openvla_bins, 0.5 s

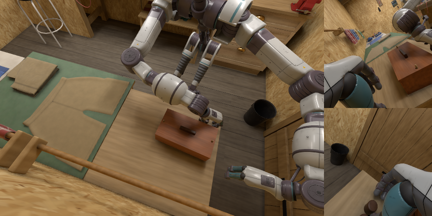R 291 92 944, -2 48 88, 98 17 -7, 42, tips 21 27 153, 33 89 155, 9 90 155. L 319 293 659, -26 38 89, 91 39 10, 35, tips 21 -30 154, 30 -85 155, 6 -86 155. Camera 1690, 2 -48 -88

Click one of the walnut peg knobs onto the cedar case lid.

131 127 129 128 128 128 90 128 128 128 128 128 128 128 128 128 128 128 128 128 128 128 75 128 128 128 128 128 128 128 128 128
